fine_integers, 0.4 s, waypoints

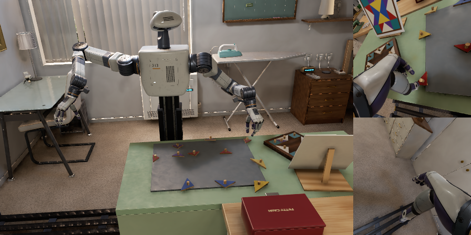R 320 -520 1021, 0 0 -100, 77 -64 0, 96, tips 15 -12 123, 21 106 124, 4 106 125, -13 107 122, -28 104 102. L 287 475 911, 2 -18 -98, -84 -53 8, 12, tips 15 -27 125, 15 -66 126, 6 -44 74, -10 -40 66, -21 -39 60. Base. Camera 1745 164 1684, -91 -6 -42, -4 100 -4
32005,-51968,102101,-28439,-13340,-49,9600,1495,-1205,12306,2110,10566,12424,396,10633,12532,-1254,10669,12162,-2812,10437,10222,28718,47486,91137,26171,-14384,1555,1240,1499,-2721,12452,1539,-6559,12560,630,-4364,7412,-958,-4026,6607,-2096,-3920,5959,0,0,0

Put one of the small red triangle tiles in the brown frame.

32039,-51953,102107,-28441,-13342,-40,9600,1492,-1200,12307,2112,10562,12425,393,10631,12533,-1256,10666,12164,-2814,10435,10224,28555,46785,90448,25244,-15527,1916,1201,1516,-2761,12449,1525,-6594,12561,623,-4358,7376,-961,-4027,6619,-2162,-3889,5966,8,-27,-2
